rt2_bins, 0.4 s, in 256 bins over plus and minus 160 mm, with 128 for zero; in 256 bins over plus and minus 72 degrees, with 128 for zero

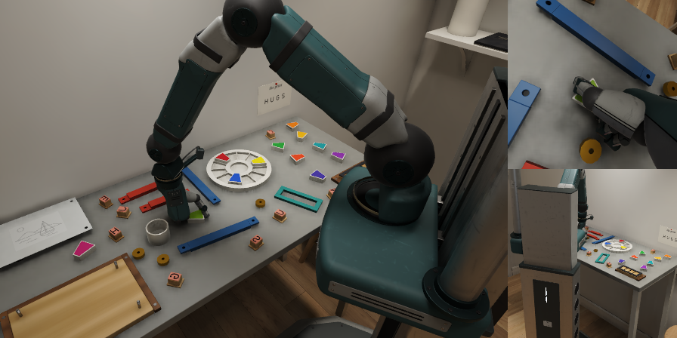R 542 1 -1, 40 -45 -80, -54 59 -60, 0, tips 79 78 79, 22 43 63, 5 40 64. Base. Camera 105 580 672, 29 -75 -60, -92 -38 3

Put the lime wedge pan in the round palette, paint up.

0 128 126 151 128 128 128 255 128 128 128 128 128 128 128 128 128 128 128 128
